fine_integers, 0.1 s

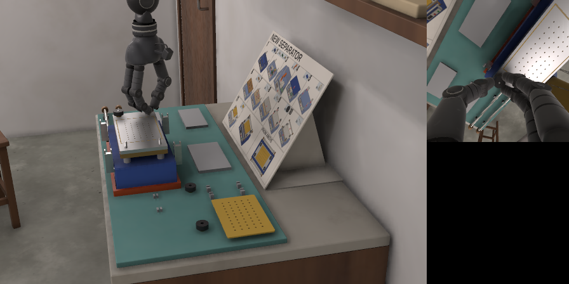R 655 124 136, -1 0 -100, -80 -59 1, 13, tips 0 -18 176, 15 17 178, -15 17 178. Base. Camera 577 -1286 650, 15 90 -41, 98 -18 -2
65476,12372,13577,27987,-14140,-124,1273,0,-1809,17605,1517,1728,17797,-1517,1699,17812,0,0,0

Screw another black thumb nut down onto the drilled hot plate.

65488,12253,13569,24105,-20087,-165,0,0,-1022,17310,1517,1157,17599,-1517,1068,17600,-2,-1,0
